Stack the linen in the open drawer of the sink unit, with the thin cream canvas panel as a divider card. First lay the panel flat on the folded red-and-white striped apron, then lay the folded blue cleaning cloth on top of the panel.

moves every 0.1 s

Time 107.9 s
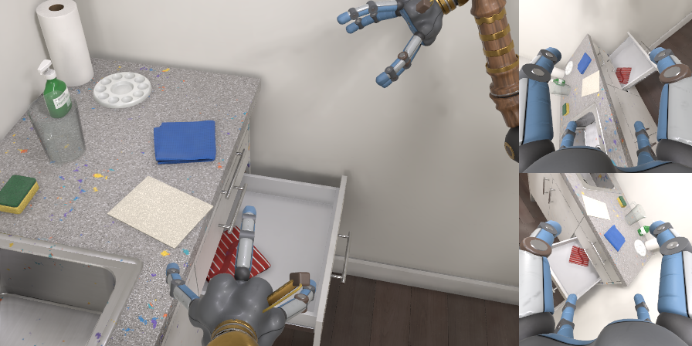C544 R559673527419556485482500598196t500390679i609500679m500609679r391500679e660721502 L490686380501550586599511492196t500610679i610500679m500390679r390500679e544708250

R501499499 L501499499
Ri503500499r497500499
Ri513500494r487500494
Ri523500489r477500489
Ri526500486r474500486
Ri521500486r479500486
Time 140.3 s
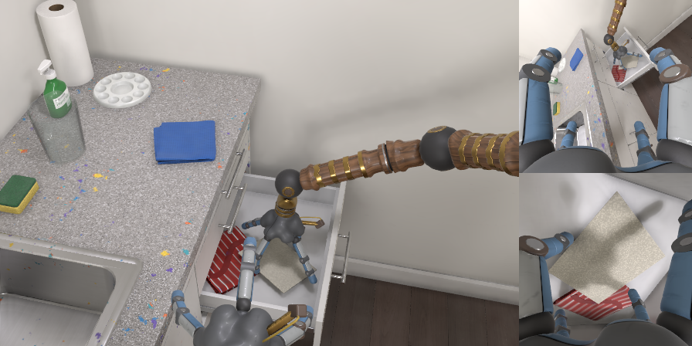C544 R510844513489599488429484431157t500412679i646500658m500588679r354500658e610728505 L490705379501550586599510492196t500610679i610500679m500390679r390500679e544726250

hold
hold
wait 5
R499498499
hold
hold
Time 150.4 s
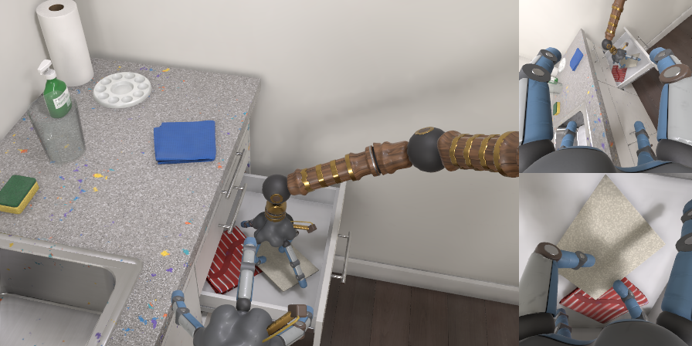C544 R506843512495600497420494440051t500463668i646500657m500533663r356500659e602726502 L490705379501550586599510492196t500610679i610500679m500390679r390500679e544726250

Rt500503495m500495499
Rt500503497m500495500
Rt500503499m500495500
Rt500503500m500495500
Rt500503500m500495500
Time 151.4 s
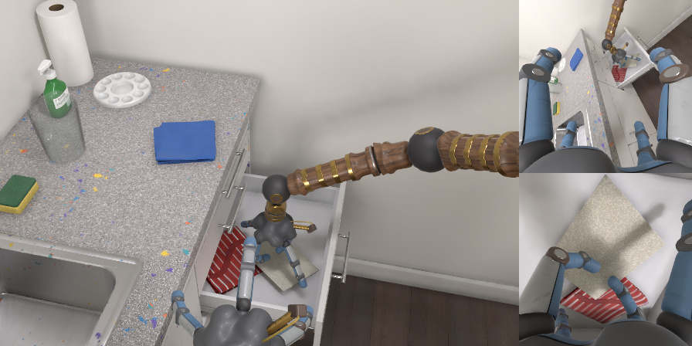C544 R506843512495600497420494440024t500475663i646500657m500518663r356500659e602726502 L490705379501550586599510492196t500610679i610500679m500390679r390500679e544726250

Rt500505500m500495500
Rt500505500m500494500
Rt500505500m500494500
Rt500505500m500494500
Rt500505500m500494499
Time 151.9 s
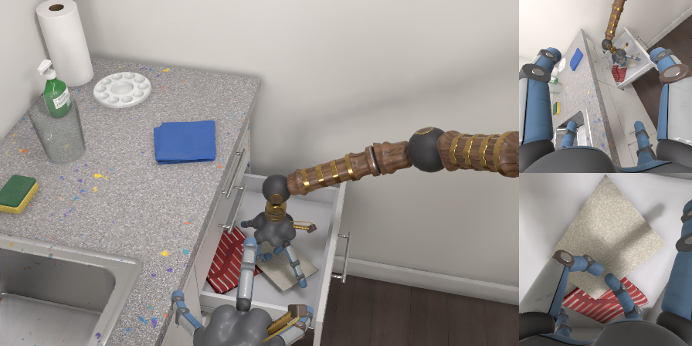C544 R506843512495600497420494440008t500483663i646500657m500510664r356500659e602726502 L490705379501550586599510492196t500610679i610500679m500390679r390500679e544726250

Rt500505500
Rm500500499r498500498
R503495500501498499500t500496500m500511500
R507488500502495498500t500490500m500517500
R509484500502493497500t500485500m500520501
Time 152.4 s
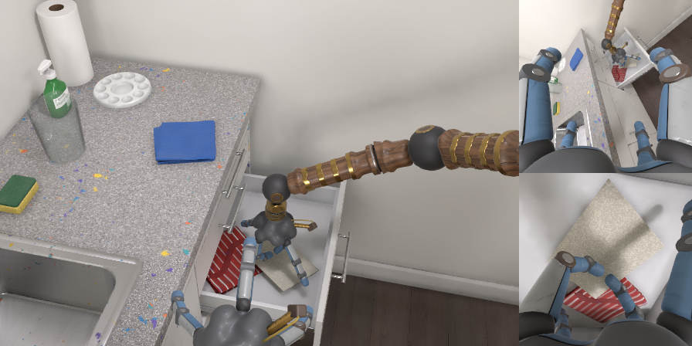C544 R507841513497600498423496437014t500482663i646500657m500515662r356500659e603725503 L490705379501550586599510492196t500610679i610500679m500390679r390500679e544726250

R510485500502493497500t500484501m500519502
R507490499t500486506m500519509
R503495499501498499500t500483515m500514513
Rt500482514m500517513
R500499500500500500500t500482508m500518508
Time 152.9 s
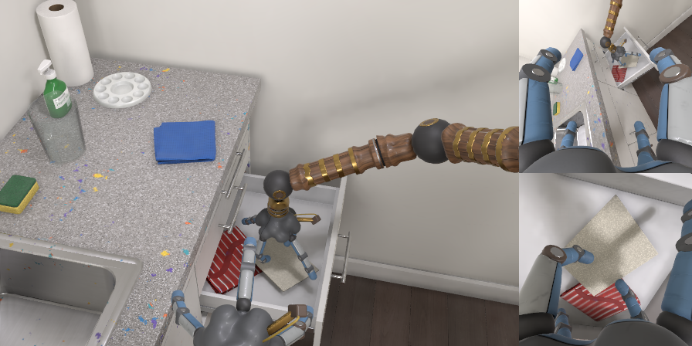C544 R510837513500600500427500431069t500455677i646500657m500543676r356500659e605723506 L490705379501550586599510492196t500610679i610500679m500390679r390500679e544726250

Rt500482502m500519503
R501499499i500500501m500516501r498500498
Rt500484502i493500506m500518502r504500503
Rt500476503i481500514m500529503r516500511
Rt500463501i471500518m500538501r524500515
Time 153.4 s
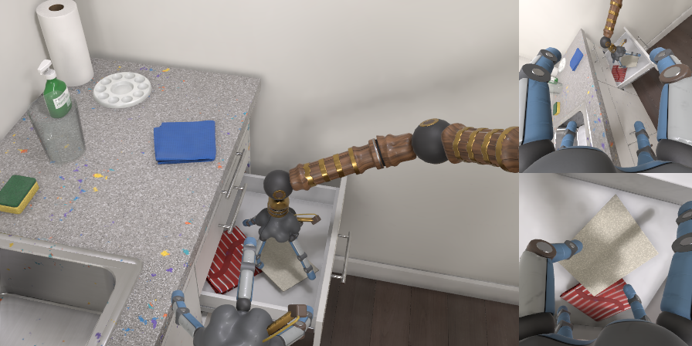C544 R510837513500600500427500432128t500426682i638500664m500574681r365500667e605723506 L490705379501550586599510492196t500610679i610500679m500390679r390500679e544726250

Rt500463498i472500515m500535498r520500511
Rt500478497m500522497r511500504
Rt500490497r503500499
Ri497500501m500503499r503500499
Rt500499499r502500499
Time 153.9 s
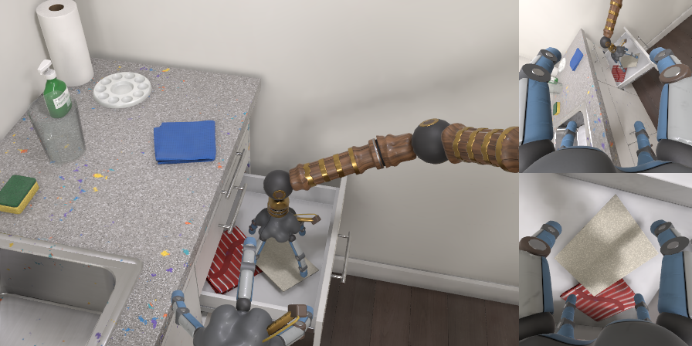C544 R510837513500600500427500432196t500390679i611500678m500609679r389500679e605723506 L490705379501550586599510492196t500610679i610500679m500390679r390500679e544726250

R501499499500499500500t500509500i495500500m500497499r505500500
R501499499500494500500t500513501i490500501m500491500r510500500
R502499499501489501500t500511500i488500500m500489500r512500500
R502500498501486501500t500504500i496500500m500496500r504500500
R503501498501483501500t500500501i495500502m500495502r505500502e498496502
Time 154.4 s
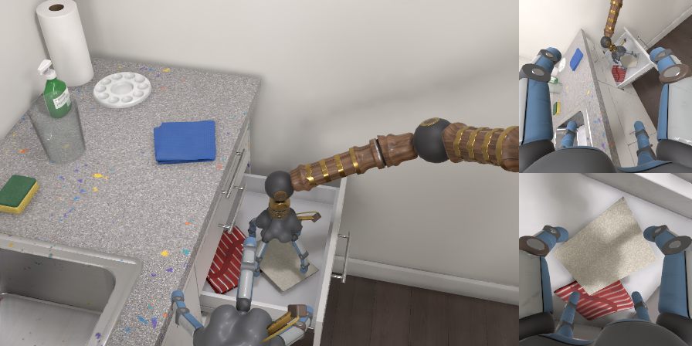C544 R510837512499600501438500422176t500403679i599500679m500599679r402500679e606723506 L490705379501550586599510492196t500610679i610500679m500390679r390500679e544726250

R503500498501482501500t500496500i498500500m500498500r502500500
R503500498501482501500t500500499i497500499m500497499
R502500498501482501500t500503499r501500499
R503500498502482501500t500502500i499500500m499500500
R503500498502482501500t500508502i489500502m500490502r511500502
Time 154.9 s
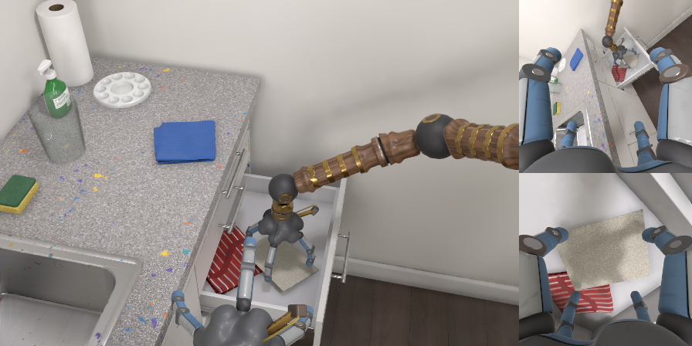C544 R511838512497600503469502405173t500404679i596500679m500596679r404500679e607721508 L490705379501550586599510492196t500610679i610500679m500390679r390500679e544726250

R503500498501483501500t500502500i499500500m500499500r501500500
R503501498501483501500t500504501i493500501m500493501r506500501
R503501498501482501500t500497499i505500499m500504499r496500499e498496502
R503500498501482501500t500498499i504500499m500503499r497500499
R503500498501482501500
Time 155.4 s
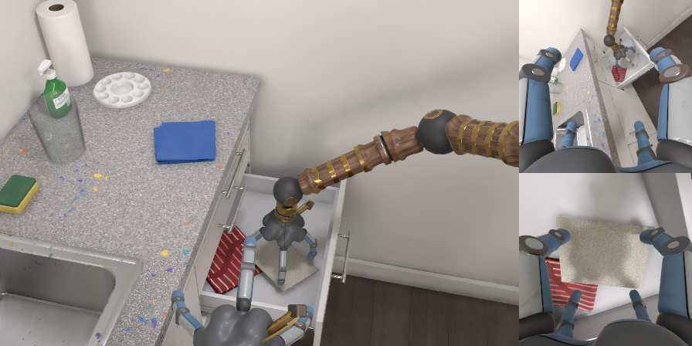C544 R513839511494600503502503400168t500406679i593500680m500593680r407500680e609719510 L490705379501550586599510492196t500610679i610500679m500390679r390500679e544726250

R503500498501482501500r498500499
R502500498501482501500
R502500498501482501500
R503500498501483500500
R503500498501483501500e497496502
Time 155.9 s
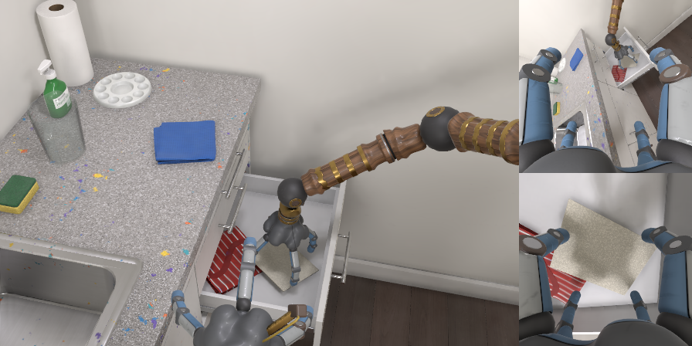C544 R514840510492600503536506407170t500405679i595500679m500594679r405500679e610718511 L490705379501550586599510492196t500610679i610500679m500390679r390500679e544726250

R503501498501482501500
R503501498501482501500
R504504498501484503500
R504509499500490507500
R504512499499496509500
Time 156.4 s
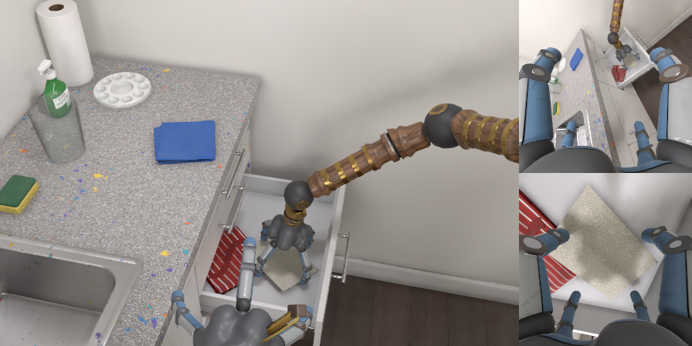C544 R515842509486599501562510422170t500405679i595500679m500594679r405500679e614717513 L490705379501550586599510492196t500610679i610500679m500390679r390500679e544726250

R504510499499499508500
R503507498499500506500
hold
hold
hold
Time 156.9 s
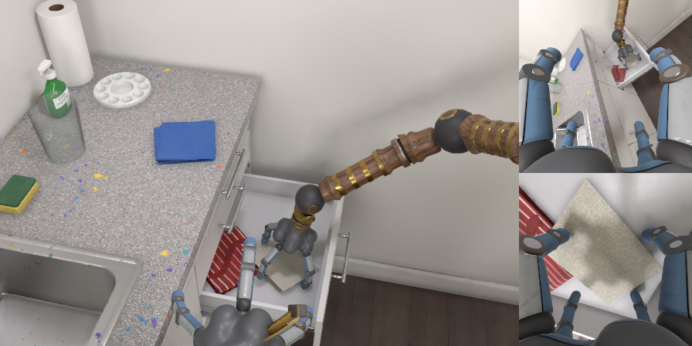C544 R516846509477597500561514422170t500405679i595500679m500594679r405500679e620721513 L490705379501550586599510492196t500610679i610500679m500390679r390500679e544726250

R498499500500500501500
R495498501500500502500
R493498500499500503500
R492498500499501503500
R490497500499501505500
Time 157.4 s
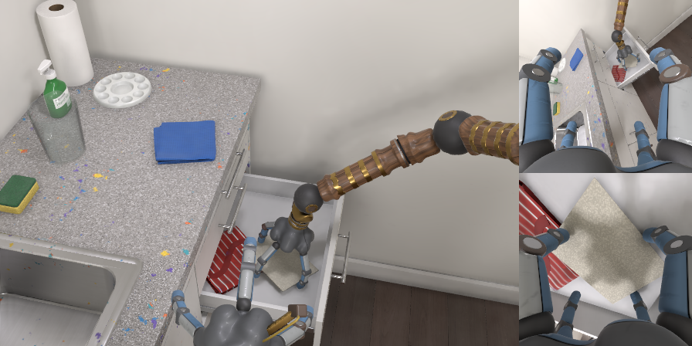C544 R512845509474597499560516422170t500405679i597501678m500595679r405500679e619722512 L490705379501550586599510492196t500610679i610500679m500390679r390500679e544726250

R488496500499501506500i498499501
R487495500498502507500i497499501
R487495501498502508500i496499501
R488495501498501508500
R489495500499501508500i496499501e503504498
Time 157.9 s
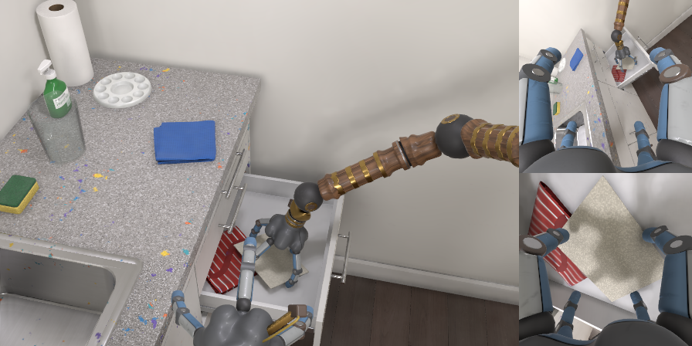C544 R505843510463593497556520420170t500405679i596500679m500595679r405500679e621724511 L490705379501550586599510492196t500610679i610500679m500390679r390500679e544726250

R490496499499501507500
R492497499500501506500i497500501
R495498499500501504500
hold
Ri497500500
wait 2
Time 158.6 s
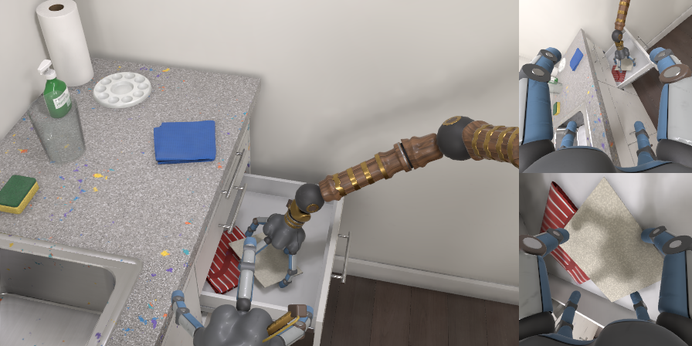C544 R501842510457590498553523419170t500405679i594499679m500595679r405500679e622725511 L490705379501550586599510492196t500610679i610500679m500390679r390500679e544726250

R498499500499500502500i498501500
R496498500498500502500
R495498499498500502500
R494498499498500503500i499501501
R495498500498500503500
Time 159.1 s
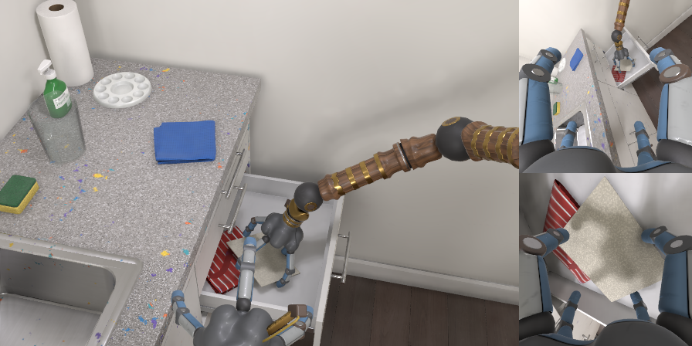C544 R499841510455589496553523418170t500405679i594500678m500595679r405500679e621725510 L490705379501550586599510492196t500610679i610500679m500390679r390500679e544726250

R495498500498500502500
R495499500498500502500
R495499499498500503500i498499501
R501499499500500500500
R503500499500500500500
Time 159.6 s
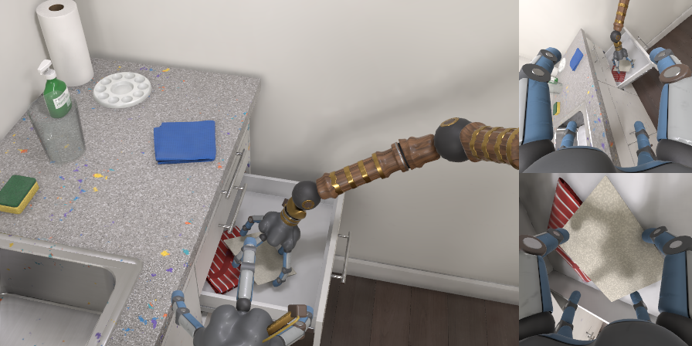C544 R497840510455589495552522418170t500405679i594500679m500595679r405500679e620725510 L490705379501550586599510492196t500610679i610500679m500390679r390500679e544726250

hold
hold
hold
Ri501500500
hold
R501499498502499501500
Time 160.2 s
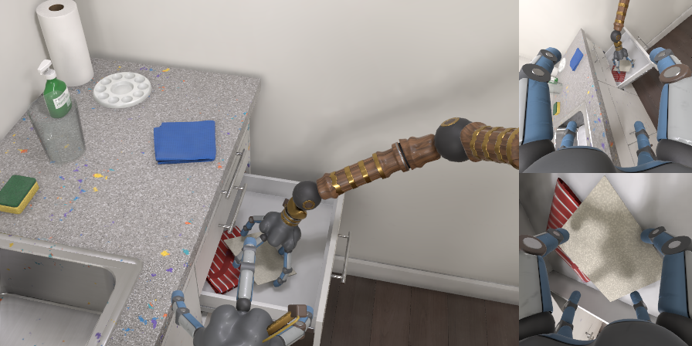C544 R498840510454589495552522418170t500405679i594500679m500595679r405500679e620725510 L490705379501550586599510492196t500610679i610500679m500390679r390500679e544726250

R501497496507499501500
R502495494511499500500i501500499
R502494493514500499500
R502495494512502499500
R503497497508505500500
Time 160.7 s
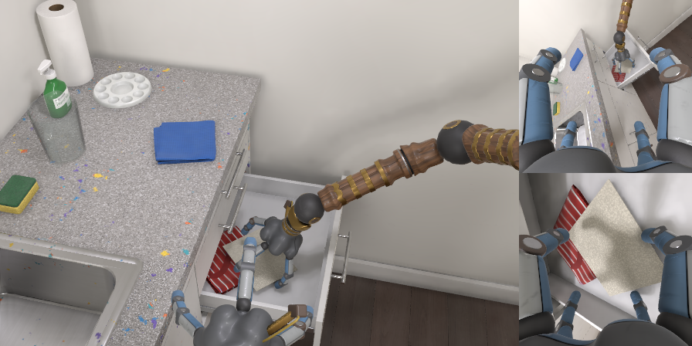C544 R498839508455588513552538423170t500405679i594500679m500595679r405500679e622727509 L490705379501550586599510492196t500610679i610500679m500390679r390500679e544726250

R504499501502506501500
R505502504497505502500
R504503504494503502500
R502503503493501502500
R498501502495500502500
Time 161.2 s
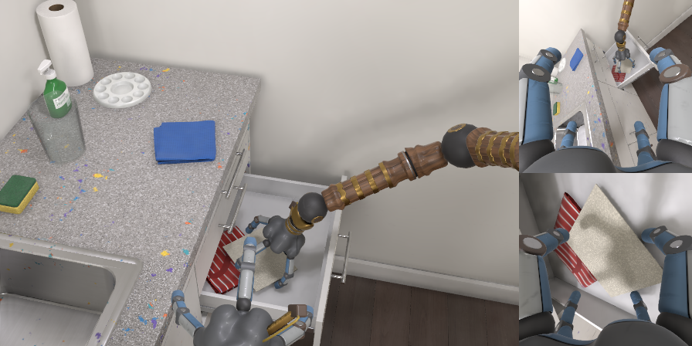C544 R500840510453588509545533417170t500405679i595500679m500595679r405500679e625729508 L490705379501550586599510492196t500610679i610500679m500390679r390500679e544726250

R494500499498499502500
R491498498500499503500
R490497498501499504500
R490496498502499505500
R490496498502499506500
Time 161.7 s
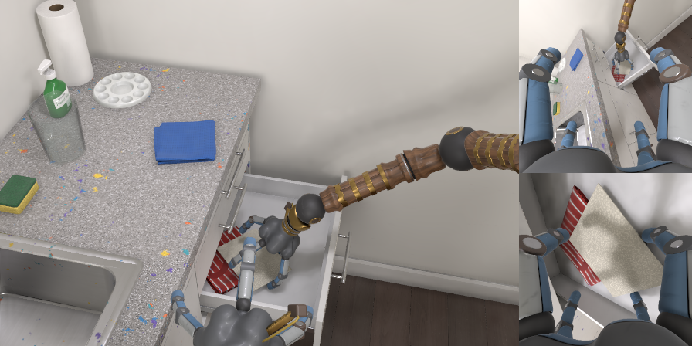C544 R494839509447584509545537418170t500405679i595500678m500595679r405500679e624730507 L490705379501550586599510492196t500610679i610500679m500390679r390500679e544726250

R490496499501499506500
R491497499501499506500
R492498499501499505500
R493498499501499504500
R494497499501499504500
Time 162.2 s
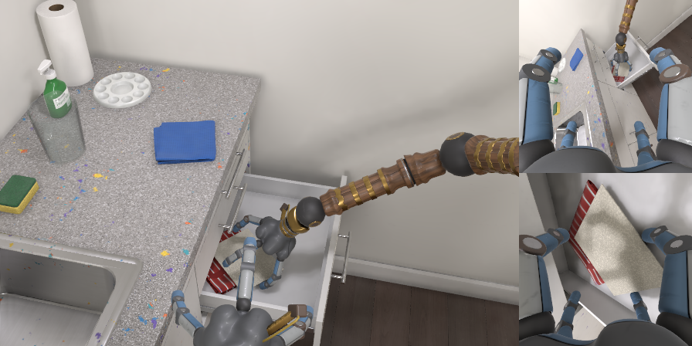C544 R489838509440579509543542420170t500405679i595500678m500595679r405500679e624733505 L490705379501550586599510492196t500610679i610500679m500390679r390500679e544726250

R497497499i500500501
R504496498
R512494496
R519489495500502500500i499500500
R523482496499504499500
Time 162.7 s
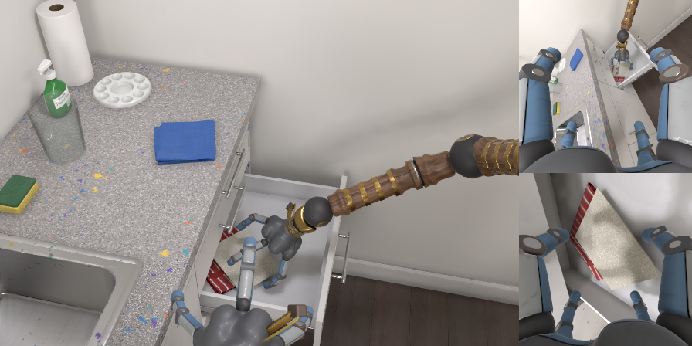C544 R494835507439578510541542419170t500405679i595500679m500595679r405500679e631735505 L490705379501550586599510492196t500610679i610500679m500390679r390500679e544726250

R523479496498504499500
R521480497498504499500
R517484497498504498500
R512487498499503498500
R507492499
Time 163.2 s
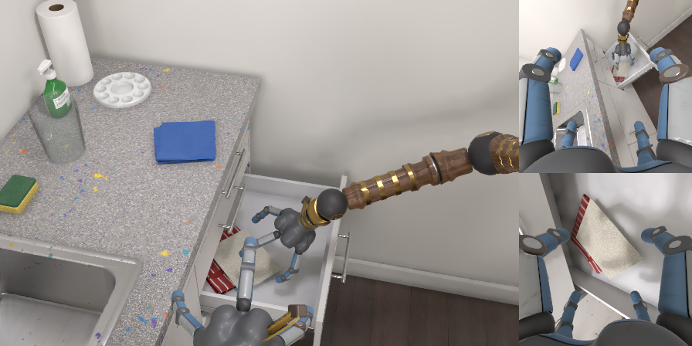C544 R504826506441580512536539415170t500405679i594500679m500595679r405500679e642734507 L490705379501550586599510492196t500610679i610500679m500390679r390500679e544726250

hold
hold
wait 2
Rt500499500i505500499m500501500r495500500
Rt500494501i517500497m500505501r486500497
Rt500491501i537500488m500511500r465500490
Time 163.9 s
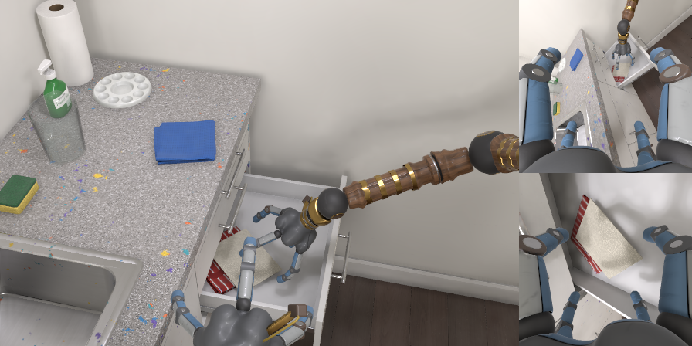C544 R504826506442580512536539416172t500404679i597500679m500595679r402500679e643734507 L490705379501550586599510492196t500610679i610500679m500390679r390500679e544726250

Rt500491501i537500485m500512500r464500486
Ri533500482m500509499r467500482
Rt500495500m500504500r481500487
Rt500496499r489500492
hold
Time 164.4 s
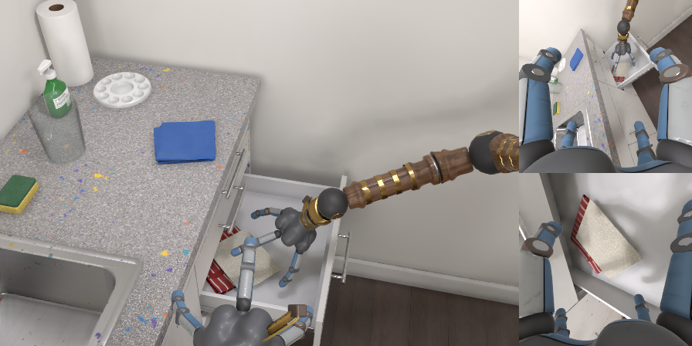C544 R504826506442580512536539416196t500391680i646500658m500610679r355500658e643734507 L490705379501550586599510492196t500610679i610500679m500390679r390500679e544726250

Rt500500499m500499500
R501492499500501501500t500503500
R502482498500502501500t500505502i499500501m500492503r502500501
R503469497500502501500t500503500i499500500m500497500r501500500
R503460497501503501500t500503501m500495502r501500500
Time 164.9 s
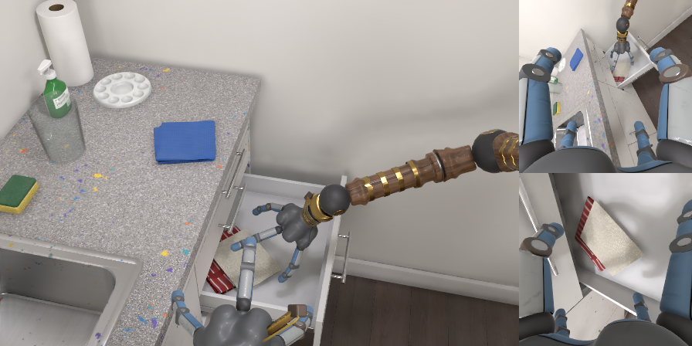C544 R504818506441579513534540415190t500395680i645500658m500605680r356500659e646733508 L490705379501550586599510492196t500610679i610500679m500390679r390500679e544726250

R504453497501504502500t500498499i501500499m500503499r498500499e510494504
R504450496501504502500t500499500m500501500e509494505
R505448497501503502500t500506501i502500498m500491502r504500503e507491507
R505448496501503502500t500501500i503500497m500500499r501500501
R504447497501504502500t500503500m500498500
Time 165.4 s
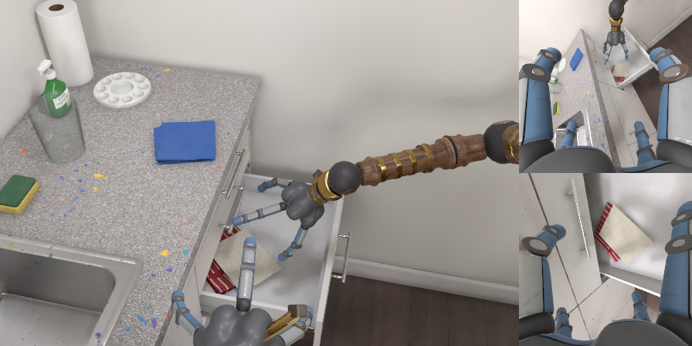C544 R507791505439577519526542413183t500398680i641500662m500601681r358500662e652728512 L490705379501550586599510492196t500610679i610500679m500390679r390500679e544726250

R504448496501504502500t500497499m500506498
R504448496501504502500t500501500m500499500r498500498
R504448497501504502500t500498499i505500496m500502499r499500499
R504448497502504501500m500501499
R504447496502504501500i504500496e491485509
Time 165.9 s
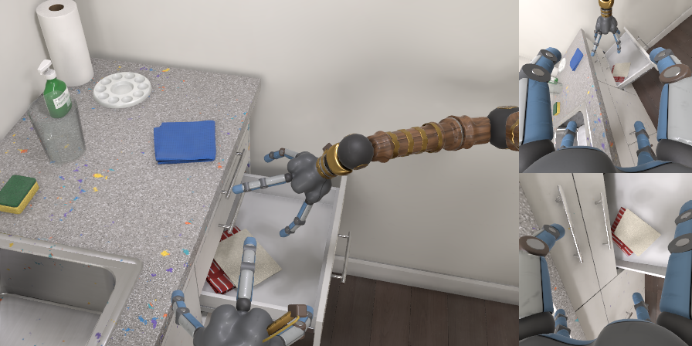C544 R509763504438574526518545413189t500396679i645500659m500604680r354500658e651720517 L490705379501550586599510492196t500610679i610500679m500390679r390500679e544726250

R502447496501504502500
R501448498500504502500i501500499
R497449501499503501500
R492449504498503501500
R484453509496504500500
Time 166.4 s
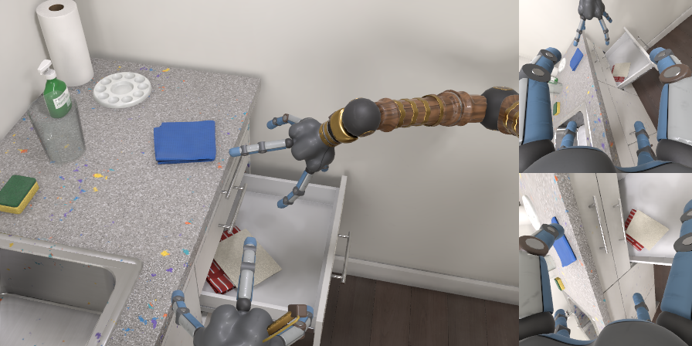C544 R508735504438573529510544411190t500395679i646500657m500605679r354500658e644710523 L490705379501550586599510492196t500610679i610500679m500390679r390500679e544726250

R475459515493504499500
R466471520491502499500
R460485524489501498500
R458497527488501498500
R457505527488500498500
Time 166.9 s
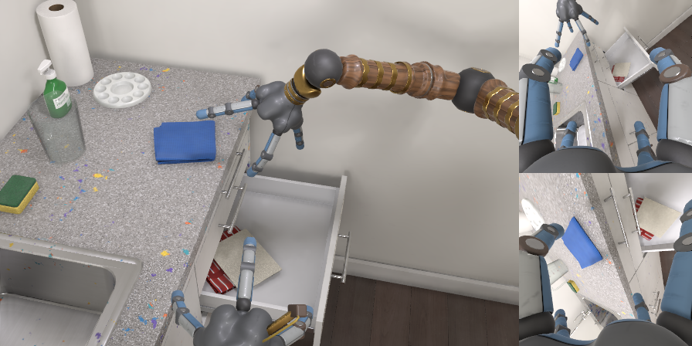C544 R489723515443580518508527404190t500395679i646500657m500605679r354500658e626699525 L490705379501550586599510492196t500610679i610500679m500390679r390500679e544726250

R458509527489500498500
R457510527489500498500
R460511526489500498500e458489490
R463512524491500498500e459488488
R471512519494500499500e465491488
